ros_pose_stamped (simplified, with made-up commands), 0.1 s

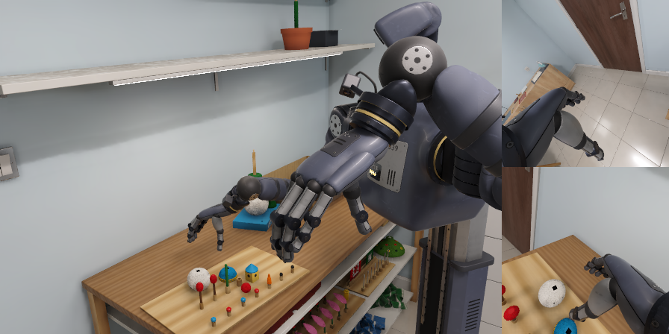R 491 -357 893, 24 7 -97, 74 -65 14, 84, tips 15 -2 125, 21 96 126, 4 96 125, -12 97 122, -27 97 106. L 471 351 1248, 0 0 -100, -100 0 0, 96, tips 15 12 123, 21 -106 124, 4 -106 125, -13 -107 122, -28 -104 102. Camera 694 764 1489, -29 -91 -30, -95 32 -5
right_pose: {position: {x: 0.4906, y: -0.3574, z: 0.8934}, orientation: {x: 0.900, y: 0.416, z: 0.126, w: 0.021}}
right_gripper: {position: 0.0835}
right_thumb: {thumb_x: 0.0149, thumb_y: -0.0024, thumb_z: 0.1246}
right_index: {index_x: 0.0212, index_y: 0.0962, index_z: 0.1258}
right_middle: {middle_x: 0.0040, middle_y: 0.0961, middle_z: 0.1251}
right_ring: {ring_x: -0.0121, ring_y: 0.0968, ring_z: 0.1219}
right_little: {little_x: -0.0274, little_y: 0.0968, little_z: 0.1061}
left_pose: {position: {x: 0.4706, y: 0.3511, z: 1.2484}, orientation: {x: -0.707, y: 0.707, z: 0.000, w: 0.000}}
left_gripper: {position: 0.0960}
left_thumb: {thumb_x: 0.0151, thumb_y: 0.0120, thumb_z: 0.1231}
left_index: {index_x: 0.0211, index_y: -0.1057, index_z: 0.1242}
left_middle: {middle_x: 0.0040, middle_y: -0.1062, middle_z: 0.1253}
left_ring: {ring_x: -0.0125, ring_y: -0.1069, ring_z: 0.1215}
left_little: {little_x: -0.0281, little_y: -0.1044, little_z: 0.1022}

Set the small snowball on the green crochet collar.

right_pose: {position: {x: 0.5159, y: -0.3243, z: 0.8687}, orientation: {x: 0.914, y: 0.383, z: 0.131, w: 0.035}}
right_gripper: {position: 0.0833}
right_thumb: {thumb_x: 0.0151, thumb_y: -0.0022, thumb_z: 0.1244}
right_index: {index_x: 0.0211, index_y: 0.0957, index_z: 0.1257}
right_middle: {middle_x: 0.0040, middle_y: 0.0960, middle_z: 0.1251}
right_ring: {ring_x: -0.0121, ring_y: 0.0966, ring_z: 0.1219}
right_little: {little_x: -0.0273, little_y: 0.0971, little_z: 0.1067}
left_pose: {position: {x: 0.4707, y: 0.3511, z: 1.2485}, orientation: {x: -0.707, y: 0.707, z: 0.000, w: 0.000}}
